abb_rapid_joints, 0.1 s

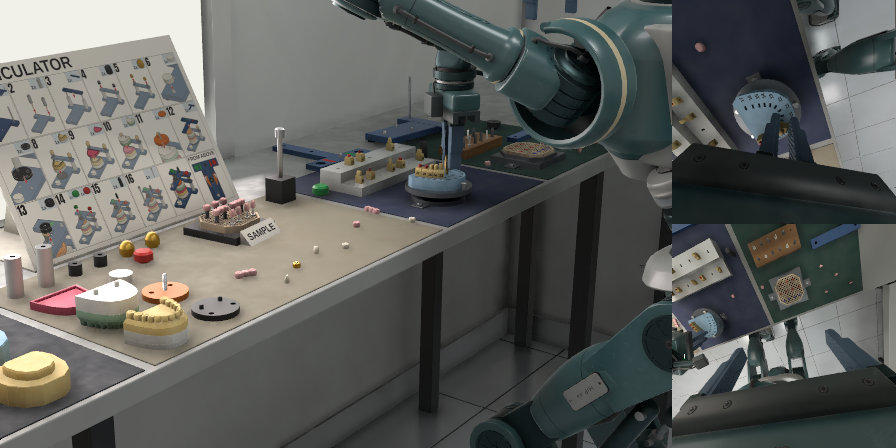R joints 143 39 -103 109 -45 97 -111, 325 -136 291, 0 0 -100, 0 -100 0, 110. L joints 128 42 -122 134 -72 69 -37, 308 147 73, 0 0 -100, -88 47 0, 13. Torso joints 272. Base. Camera -822 1534 553, 67 -67 -31, -70 -71 0
T_ROB_R: MoveAbsJ [143.0,38.5,-102.6,109.3,-44.5,97.4,-110.8], vmax, fine, tool0;
T_ROB_R: g_MoveTo 110.0;
T_ROB_L: MoveAbsJ [127.7,41.7,-121.5,134.3,-72.4,68.5,-36.7], vmax, fine, tool0;
T_ROB_L: g_MoveTo 13.1;
Set_torso [272.2];
Set_base [0.0,0.0,0.0];

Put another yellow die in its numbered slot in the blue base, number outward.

T_ROB_L: MoveAbsJ [127.2,41.9,-122.0,134.3,-73.2,68.2,-36.7], vmax, fine, tool0;
T_ROB_L: g_MoveTo 8.1;
